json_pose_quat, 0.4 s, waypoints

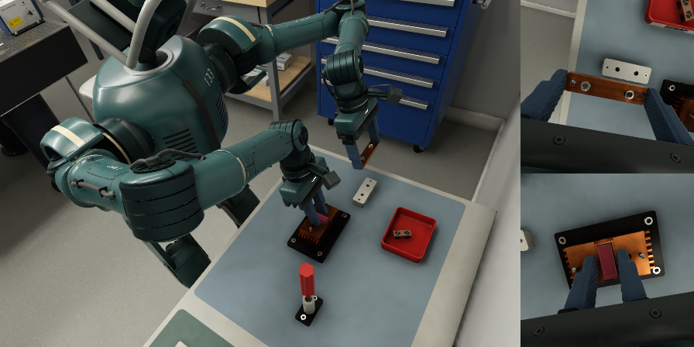R 388 34 65, 30 0 -95, 2 -100 0, 23. L 410 215 111, 31 0 -95, 1 -100 1, 85. Base. Camera 622 -361 704, -48 49 -73, 80 58 -13
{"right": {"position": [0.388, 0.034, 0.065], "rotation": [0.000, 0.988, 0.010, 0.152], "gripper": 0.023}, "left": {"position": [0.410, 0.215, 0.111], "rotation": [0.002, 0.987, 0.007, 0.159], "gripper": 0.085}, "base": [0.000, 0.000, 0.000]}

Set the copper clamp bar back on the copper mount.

{"right": {"position": [0.388, 0.034, 0.075], "rotation": [0.000, 0.988, 0.011, 0.152], "gripper": 0.027}, "left": {"position": [0.410, 0.215, 0.112], "gripper": 0.046}}
